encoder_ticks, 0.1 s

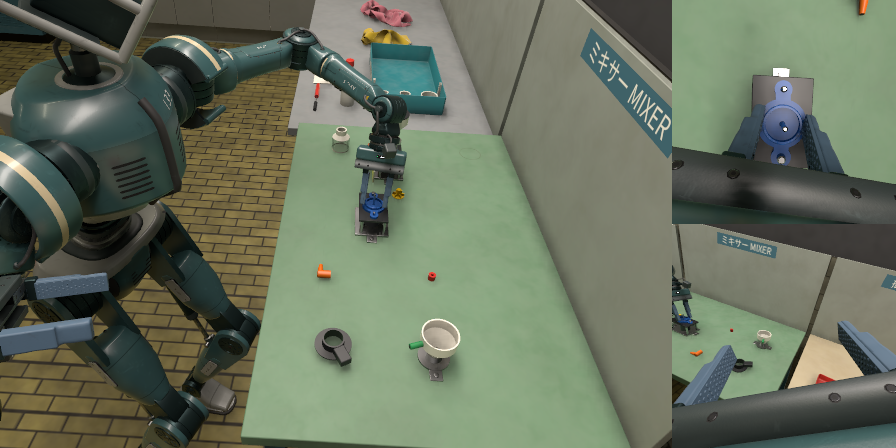R joints 1 36 67 138 -70 85 -36, 305 -334 357, 79 61 -7, 58 -70 42, 110. L joints 81 72 -90 100 -74 69 -58, 447 316 73, 6 -39 -92, -99 -16 0, 41. Torso joints 386. Base. Camera 648 -553 775, -24 71 -66, 93 36 5
2064,2462,2808,3623,1248,3013,1641,110,2971,2871,1028,3184,1206,2834,1390,41,386,0,0,2048

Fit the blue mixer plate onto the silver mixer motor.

2064,2463,2806,3623,1247,3012,1642,110,2969,2871,1027,3183,1205,2832,1389,51,386,0,0,2048
